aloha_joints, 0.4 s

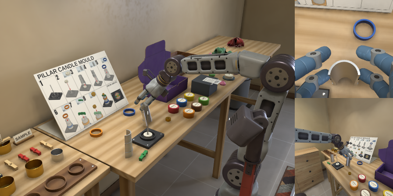R joints -3 -14 117 4 40 84, 746 36 110, 60 8 -80, 12 -99 -1, 33, tips 18 -25 147, 18 25 146, -18 28 147, -18 -28 147. Torso joints 34. Base. Camera 55 976 695, 52 -74 -43, -82 -58 0
[-0.051, -0.247, 2.043, 0.078, 0.697, 1.458, 0.26, 0.018, -0.025, 0.147, 0.018, 0.025, 0.146, -0.018, 0.028, 0.147, -0.018, -0.028, 0.147, 0.034, 0.000, 0.000, 0.000]

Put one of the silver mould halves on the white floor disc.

[-0.231, -0.269, 1.957, -0.120, 0.810, 1.797, 0.27, 0.018, -0.025, 0.147, 0.018, 0.025, 0.146, -0.018, 0.019, 0.146, -0.018, -0.019, 0.146, 0.034, 0.000, 0.000, 0.000]
